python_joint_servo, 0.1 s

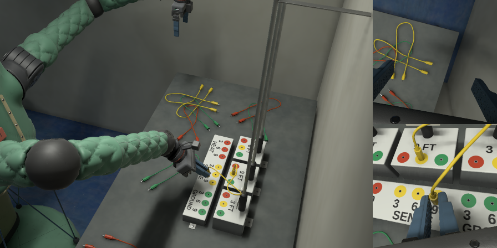R joints 117 9 -127 106 -128 47 102, 810 153 95, 67 23 -70, 33 -94 0, 12. L joints -32 87 58 105 94 -116 14, 540 720 302, 0 0 -100, 0 100 0, 110. Torso joints 509. Base. Camera 1032 -835 1249, -21 71 -68, 95 30 1
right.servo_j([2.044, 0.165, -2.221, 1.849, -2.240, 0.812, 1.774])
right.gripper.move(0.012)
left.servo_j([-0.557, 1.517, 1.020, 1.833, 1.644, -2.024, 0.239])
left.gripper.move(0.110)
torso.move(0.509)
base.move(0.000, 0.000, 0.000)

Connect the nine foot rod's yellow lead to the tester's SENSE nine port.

right.servo_j([2.023, 0.150, -2.230, 1.810, -2.252, 0.801, 1.768])
right.gripper.move(0.001)
left.servo_j([-0.556, 1.517, 1.022, 1.833, 1.645, -2.027, 0.240])
torso.move(0.508)
